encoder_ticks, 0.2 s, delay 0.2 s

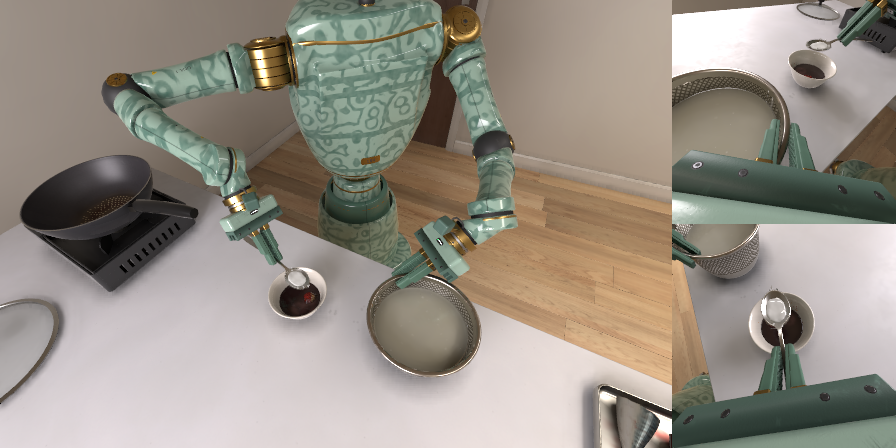R joints 112 85 -118 129 -131 51 6, 475 -321 116, 51 24 -82, 55 -83 10, 6. L joints 60 7 -45 71 100 -77 143, 583 -78 90, 4 -82 -57, -100 0 -8, 14. Torso joints 233. Camera 903 -259 621, -69 12 -72, 24 97 -6
3324,3013,708,3520,552,2626,2117,6,2727,2130,1537,2852,3181,1174,3678,14,233

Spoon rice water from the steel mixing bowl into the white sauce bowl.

3319,2979,708,3499,558,2696,2106,0,2727,2131,1537,2854,3182,1174,3678,9,233
